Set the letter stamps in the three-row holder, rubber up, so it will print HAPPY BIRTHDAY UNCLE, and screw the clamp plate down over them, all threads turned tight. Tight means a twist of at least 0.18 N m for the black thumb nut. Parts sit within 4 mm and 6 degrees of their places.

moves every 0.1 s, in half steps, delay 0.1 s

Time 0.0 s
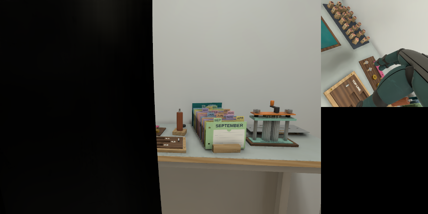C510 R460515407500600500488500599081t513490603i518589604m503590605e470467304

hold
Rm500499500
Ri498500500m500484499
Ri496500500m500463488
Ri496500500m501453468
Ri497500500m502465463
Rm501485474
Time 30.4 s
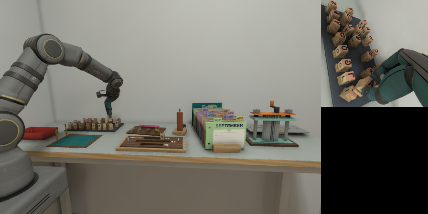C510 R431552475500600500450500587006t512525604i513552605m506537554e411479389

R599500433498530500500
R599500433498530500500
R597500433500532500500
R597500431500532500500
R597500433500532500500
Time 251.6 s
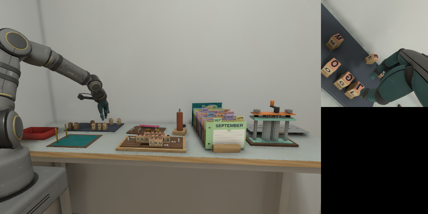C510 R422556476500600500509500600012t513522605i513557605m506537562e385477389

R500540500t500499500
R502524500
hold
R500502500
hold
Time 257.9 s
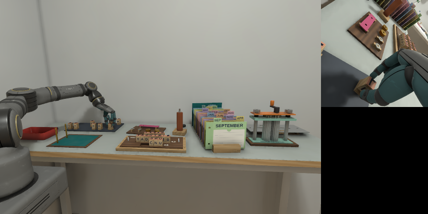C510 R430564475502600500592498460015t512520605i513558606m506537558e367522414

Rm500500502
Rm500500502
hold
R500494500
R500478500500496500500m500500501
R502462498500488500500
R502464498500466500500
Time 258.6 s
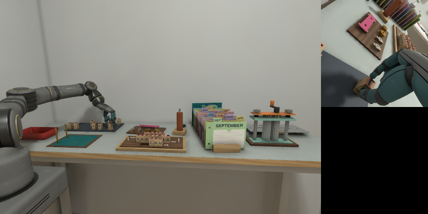C510 R430562476502600500592498461014t513521605i513558606m505537562e367521414

R502476500500442500500
R500486500500428500500
R500490498500424500500
R500494498500424500500
R502494500500424500500
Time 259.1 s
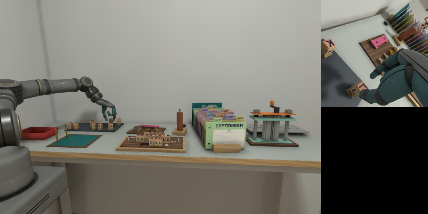C510 R430557475502600501600498503014t513521605i513558606m505537562e359512407

R502494500500424500500e505428460
R502492498500424500500
R502494498500424500500
R504494498500424500500
R504494500498422500500
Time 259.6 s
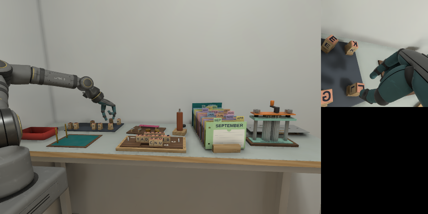C510 R430556475500600501580499560014t513521605i513558606m505537562e361494398

R502494500498422500500
R502494500500422500500
R502492500500424500500e594462479
R502490500500424500500e575480491
R500492502500422500500e560496504
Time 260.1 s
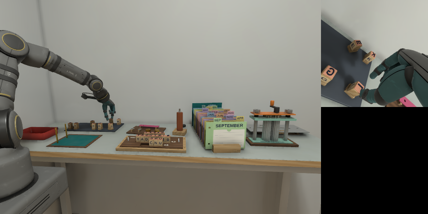C510 R430555475500600500530500595014t513521605i513558606m505537562e384478390

R500496500500422500500e553508516
R502500500500422500500
R502504500500422500500
R502506500500422500500
R500508500500424500500
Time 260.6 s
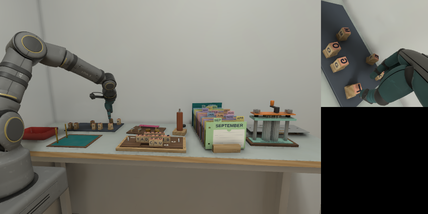C510 R430554475500600500469500595014t513521605i513558606m505537562e396480393

R500508500500424500500
R500508500500424502500
R500508500500426502500
R500508498498434500500
R500506498500448500500
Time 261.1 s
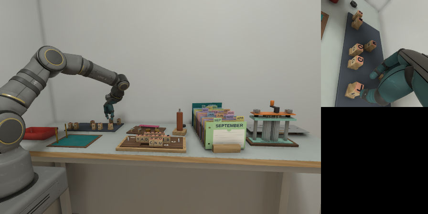C510 R430556475500600500420500560014t513521605i513558606m505537562e406489403

R500504500500470500500
R502502500500488500500
Re495506508
hold
hold
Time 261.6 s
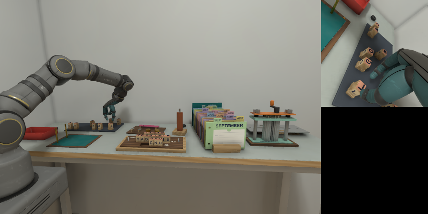C510 R430557475500600500408500539014t513521605i513558606m505537562e410495406

R500498500500500500500
R500502500
R500514500500498500500
R502530500
R502536498
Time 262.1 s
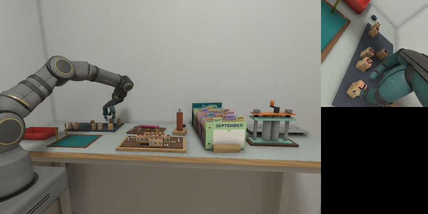C510 R430558475500600500408500538014t513521605i513558606m505537562e409496407

R502532498
R500520500
R500508500
hold
hold
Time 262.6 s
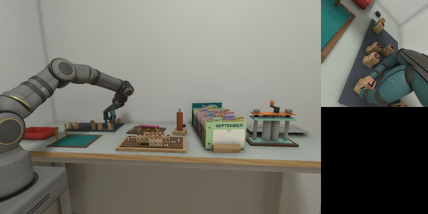C510 R430564475500600500407500538014t513521605i513558606m505537562e410497408

hold
hold
hold
R498500500
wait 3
Rt500504500i500496500
Rt500506500i500493500
hold
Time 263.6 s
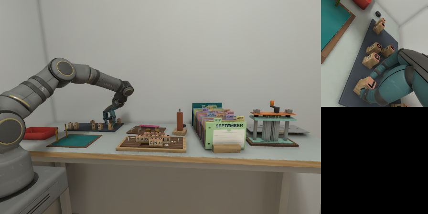C510 R430564475500600500407500538013t513522605i513558606m505537562e410497408

Rt500505500i501493500
Rt500502499i501496499
Rt500507498i501492497m500500499
Rt500509497i501491497m500500497
Rt501510497
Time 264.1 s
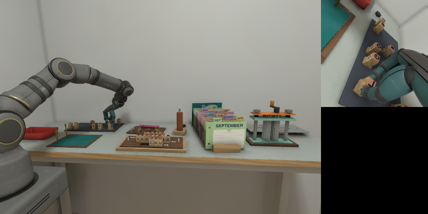C510 R430564475500600500407500538007t513525605i513552606m505537562e410497408

Rt501509498m500500497
Rm500500497
hold
hold
R502472500m500500497
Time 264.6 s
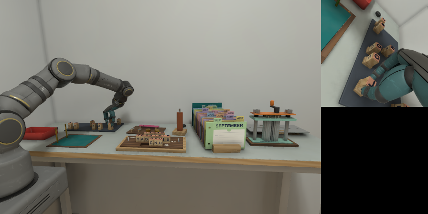C510 R430564475500600500407500538006t513526605i513552606m505537557e410497408

R506446494500502500500
R528434470500512500500
R550446443500524500500
R570468421500538500500
R576486411500546500500
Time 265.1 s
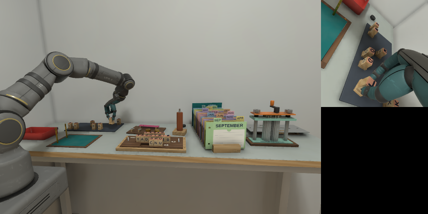C510 R434554470500600500410500544006t513526605i513552606m505537555e410491403

R581496407500554500500e498454450
R583498408498558500500
R581498409498562500500
R581500409498564500500
R581500407500566500500
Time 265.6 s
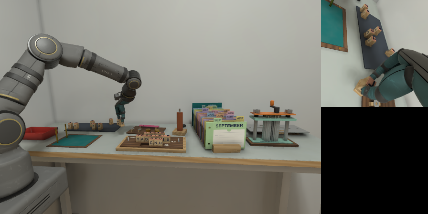C510 R453552450500600500437500578006t513526605i513552606m505537555e409480391

R581500407500564500500
R581498407500562500500
R581500409500560500500
R581506409508554501500
R576514413518548501500
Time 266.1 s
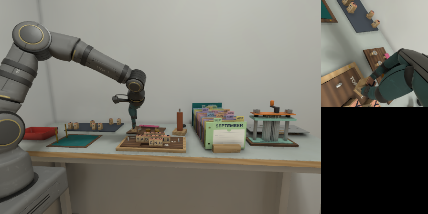C510 R471552428500600501484499599006t513526605i513552606m505537555e410475381

R557532432524536500500e528506494
R533546458526526498500e528512504
R513538483518514497500
R504520494
hold
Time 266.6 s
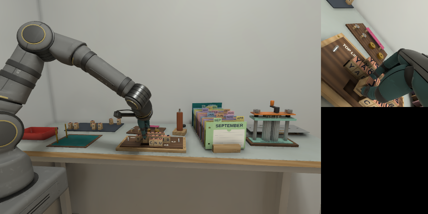C510 R483559415501598517511483598006t513526605i513552606m505537555e416476380

hold
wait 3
R498500504
hold
hold
hold
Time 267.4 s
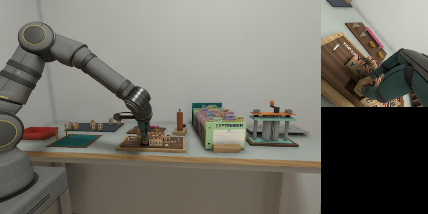C510 R483560415502598518511482598006t513526605i513552606m505537555e416476380

R506502500
R510506499500502500500
R510508497
R506508496
R502504496498500500500
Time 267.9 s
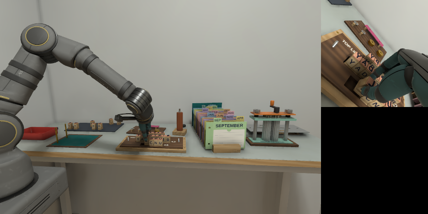C510 R484561415502598518512482598006t513526605i513552606m505537555e417477381

R500502498492500501500
R502504502484500501500
R502506506478500502500
R501508510478500502500
R501508510480500503500
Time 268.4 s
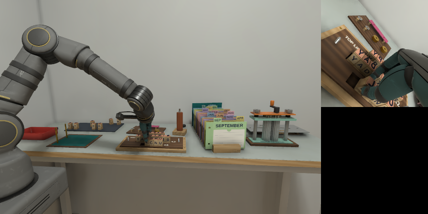C510 R484562415501600508512492599006t513526605i513552606m505537555e417478382

R501506508
R502502504494500500500
hold
hold
hold
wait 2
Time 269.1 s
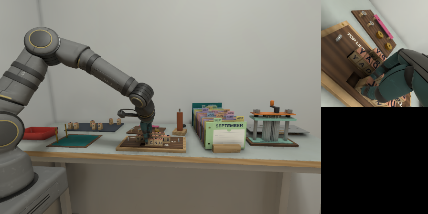C510 R485563415500600501512499599006t513526605i513552606m505537555e416479384

hold
R502500500
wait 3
Rt501504499i501496499
R500500500t499500500i500499500
Rt500499500i500501500
Rt500498500i500502500
Rt500498500i500502500
R500500500t500497500i500503500
Rm500500502
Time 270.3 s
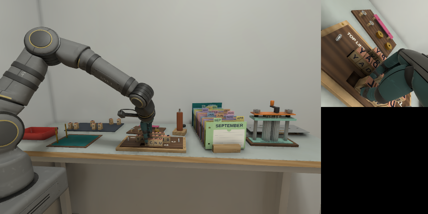C510 R485563415500600501512499599010t513523605i513555606m505537554e416479384

Rt500499500
Rm500498504
Ri500500499m500498504
hold
R500500500m500500502
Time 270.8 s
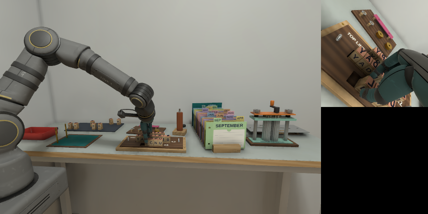C510 R485563415500600501512499599011t513522605i513556605m505535559e416479384

hold
R500498498m500501501
R498484502m500501501
R496460506m500501501
R482448525500496500500m500501501
R462454553500490498500m500501501
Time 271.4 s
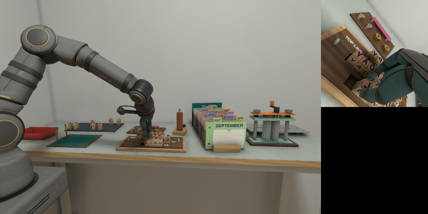C510 R484559416500600501512499599012t513522605i513557605m506536561e415477383

R444470580498482494500
R433484594499478492500
R431494595501476492500
R431500595501474492500
R431500597501470492500
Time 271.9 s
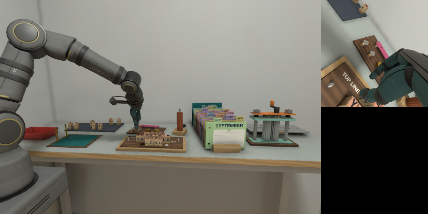C510 R471554434505600500497500600012t513522605i513557605m506537562e407474381

R429500597501468492500
R429500597503468490500e480510529
R429500595503468490500
R429500595503468490500
R431500595505468490500
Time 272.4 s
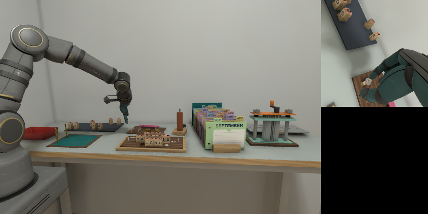C510 R455554457512599503472500596012t513522605i513557605m506537562e403476386

R431500597505468492500
R431500595505468492500
R431500595505470492500
R431500595507472492500
R431500595507474492500
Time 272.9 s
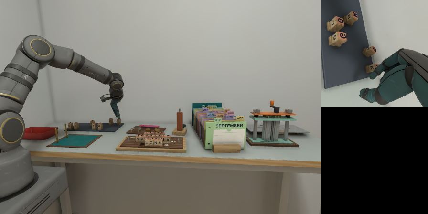C510 R439554479518598510449500586012t513522605i513557605m506537562e400481395

R431500595504476494500
R436504586504480496500e487548547
R449508571504486496500
R467510546504490498500
R484506523
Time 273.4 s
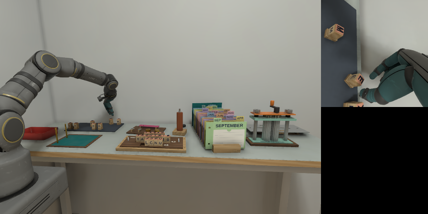C510 R424555499520597516436500576012t513522605i513557605m506537562e397491406

R495502508
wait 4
R502498498
hold
R502498498
hold
R502498500
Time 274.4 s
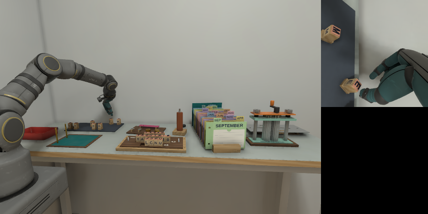C510 R423555501519597517434500575012t513522605i513557605m506537562e398493407

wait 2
R502520500t500499499i500501500
R500538500500502498500
R500548500
R500540500
R502524500
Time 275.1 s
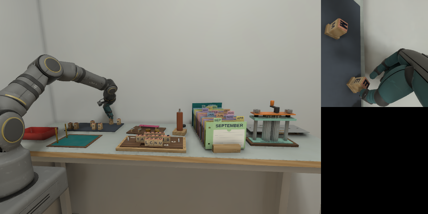C510 R423562501520597517435500576014t513521604i513558605m506537562e398494408

R502510500
hold
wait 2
Rt500504500i500496500
hold
Ri500496500
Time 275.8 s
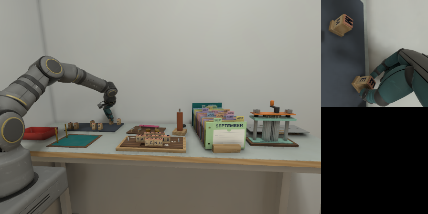C510 R423564501520596517435500576011t513523604i513556605m506537562e398495409

Rt500503500i500496500
Ri500496500
Rt500499500i499500500
Rt500503499i500496498
Rt500506499i501493498m500500497
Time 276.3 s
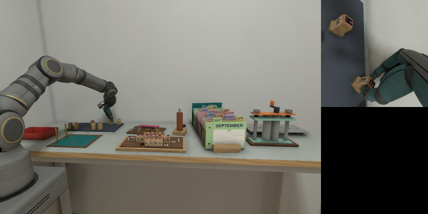C510 R423564501520596517435500576008t513524604i513553605m506537562e398495409

Rt500507498i501494498
hold
Rt500507498m500500497
Ri501494499
Rm500500497
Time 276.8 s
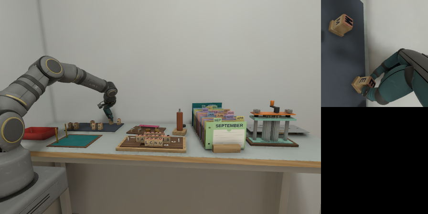C510 R423564501520596517435500576007t513525604i513552605m506537558e398495409

hold
R500488498t501506499m500500498
R500466498
R500446494500508500500m500500498
R501438488500524500500
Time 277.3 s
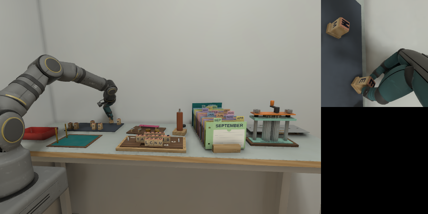C510 R423560501520596517435500576007t513525604i513552605m506537555e398494408

R501448482500544500500
R501466480500560500500
R499484482500570500500e434478475
R499496482500574500500e425494485
R501500484500576500500e420510494
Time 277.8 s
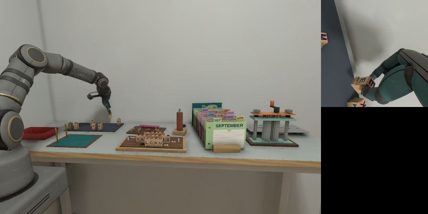C510 R423552496525597507471500596007t513525604i513552605m506537554e389487402

R501504484500576500500e418528502
R501506486500576500500e417546512
R501508488500574500500e421562518
R503510490500576500500
R503516492500576498500
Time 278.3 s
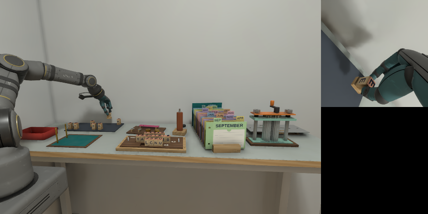C510 R424553492524597492531501595007t513525604i513552605m506537554e370494403

R502520494500576498500
R502524496500574500500
R502532498500562500500
R502540498500540500500
R502536500500520500500
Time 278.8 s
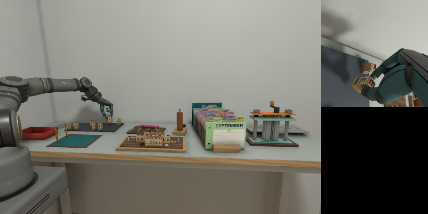C510 R424559491517596479576500565007t513525604i513552605m506537554e364511410

hold
R502506500
hold
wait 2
R502502500502500500500
R502504500502500498500
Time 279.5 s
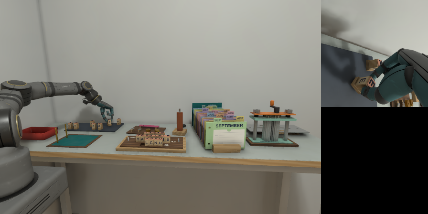C510 R424562491516596479580500560007t513525604i513552605m506537554e365515411

R502506500502500498500
R502506500502500498500
R502504500
hold
hold
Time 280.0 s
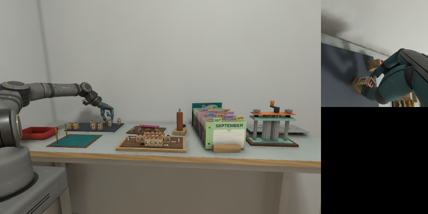C510 R424564491517597480580498560007t513525604i513552605m506537554e364516411

Rt501505499i501495499
Rt500502500i500498500
Rt500499500i500501500
Rt500499500
Rt500498500i500502500
Rt500497500i500502500
Rt500497500i500503500
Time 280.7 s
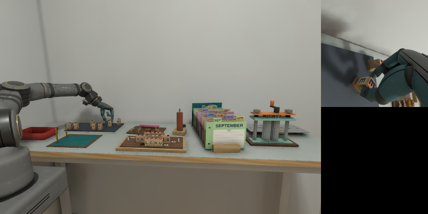C510 R424564491517597480580498560010t513523604i513554606m506537554e364516411

Rt500498500i500503500m500500504
Rm500500505
Rm500499506
Rm500500505
Rm500499503
Rm499500502
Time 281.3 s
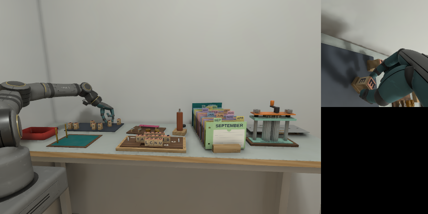C510 R424564491517597480580498560013t513521604i513558606m506536560e364516411

hold
R500494500
R500476500500496500500
R502460498502490500500
R502460498504468504500e490458477
R502472498506446506500
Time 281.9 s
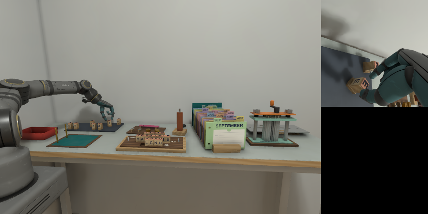C510 R424559491518597481577498564013t513521604i513558606m505536562e364513410

R500482496507432509500
R502488496507428511500
R502490496505428512500
R504490498503428512500
R502488498501426512500
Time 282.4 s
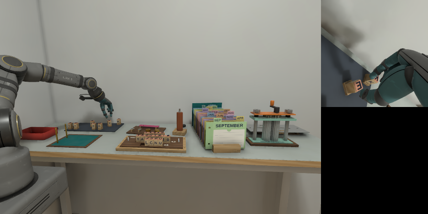C510 R424556491515599495534499594013t513521604i513558606m505536562e369494403

R502488498501426512500e593458487
R502490498501426512500e582482500
R502498500499426512500
R502506500497426512500
R504510500495428512500
